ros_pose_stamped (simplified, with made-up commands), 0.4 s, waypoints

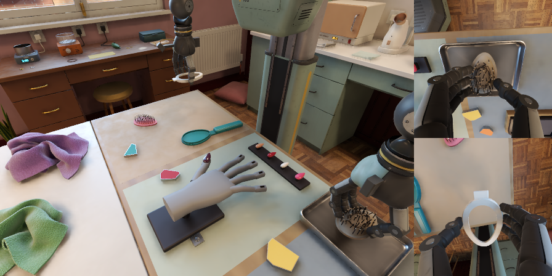R 380 -96 928, 0 -3 -100, -18 -98 3, 70, tips 0 -45 145, 23 38 146, 0 43 147, -23 40 147. L 413 587 857, 1 -1 -100, 19 98 -1, 40, tips 0 29 145, 23 -26 146, 0 -30 147, -23 -26 146. Base. Camera 792 620 1252, -45 -65 -61, -81 59 -3
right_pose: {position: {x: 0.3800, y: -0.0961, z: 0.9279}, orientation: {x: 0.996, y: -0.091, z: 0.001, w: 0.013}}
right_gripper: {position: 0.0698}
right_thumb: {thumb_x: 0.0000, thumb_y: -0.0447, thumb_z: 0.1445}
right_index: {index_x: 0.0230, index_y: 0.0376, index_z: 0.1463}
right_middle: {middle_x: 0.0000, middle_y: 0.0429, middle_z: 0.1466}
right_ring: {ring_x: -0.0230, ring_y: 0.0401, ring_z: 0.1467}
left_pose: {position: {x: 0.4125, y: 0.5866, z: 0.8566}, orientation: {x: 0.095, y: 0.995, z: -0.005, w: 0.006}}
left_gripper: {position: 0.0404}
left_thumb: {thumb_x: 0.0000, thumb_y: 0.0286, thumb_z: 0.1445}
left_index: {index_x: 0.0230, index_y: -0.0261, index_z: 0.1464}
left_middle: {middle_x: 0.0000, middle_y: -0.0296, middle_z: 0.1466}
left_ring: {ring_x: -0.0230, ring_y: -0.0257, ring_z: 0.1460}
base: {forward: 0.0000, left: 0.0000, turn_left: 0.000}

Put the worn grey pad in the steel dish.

right_pose: {position: {x: 0.3799, y: -0.0961, z: 0.9280}, orientation: {x: 0.996, y: -0.091, z: 0.001, w: 0.013}}
right_gripper: {position: 0.0544}
right_thumb: {thumb_x: 0.0000, thumb_y: -0.0199, thumb_z: 0.1405}
right_index: {index_x: 0.0230, index_y: 0.0253, index_z: 0.1448}
right_middle: {middle_x: 0.0000, middle_y: 0.0255, middle_z: 0.1446}
right_ring: {ring_x: -0.0230, ring_y: 0.0257, ring_z: 0.1447}
left_pose: {position: {x: 0.4128, y: 0.5864, z: 0.8466}, orientation: {x: 0.096, y: 0.995, z: -0.005, w: 0.006}}
left_gripper: {position: 0.0256}
left_thumb: {thumb_x: 0.0000, thumb_y: 0.0146, thumb_z: 0.1410}
left_index: {index_x: 0.0230, index_y: -0.0197, index_z: 0.1451}
left_middle: {middle_x: 0.0000, middle_y: -0.0182, middle_z: 0.1443}
left_ring: {ring_x: -0.0230, ring_y: -0.0204, ring_z: 0.1450}
base: {forward: 0.0000, left: -0.0001, turn_left: 0.000}
